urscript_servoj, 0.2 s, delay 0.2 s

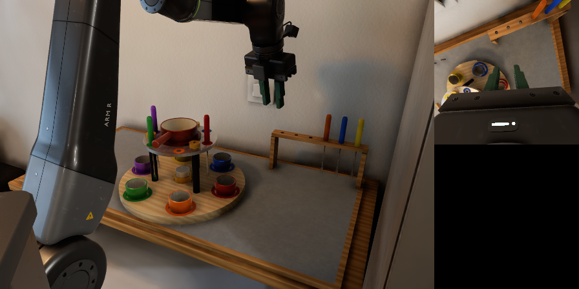R joints 45 31 66 -3 69 11, 418 -467 251, 14 -21 -97, -83 -56 0, 29. Torso joints 462. Base. Camera -337 -146 511, 88 -21 -42, -23 -97 -1
servoj([0.7887, 0.5324, 1.1601, -0.0486, 1.1979, 0.1987])
rq_move(189)
set_torso([0.462])
set_base([0.000, 0.000, 0.0000])

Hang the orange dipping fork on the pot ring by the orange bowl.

servoj([0.8844, 0.7046, 0.9336, -0.0830, 1.2010, 0.2657])
set_base([0.000, 0.000, 0.0003])
